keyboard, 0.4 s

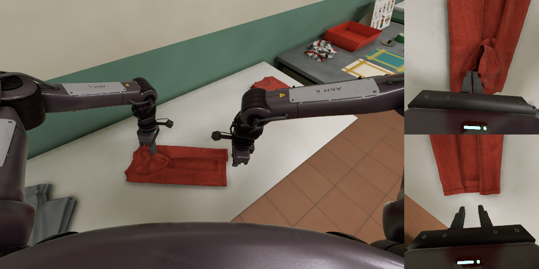R 129 551 270, -1 100 0, 6 0 100, 31. L -216 599 336, -2 95 -31, -6 -31 -95, 2. Base. Head 0 54. Camera 637, 0 82 58, 100 0 0

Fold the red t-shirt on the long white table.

L> a1 f4 i1 l1 z18
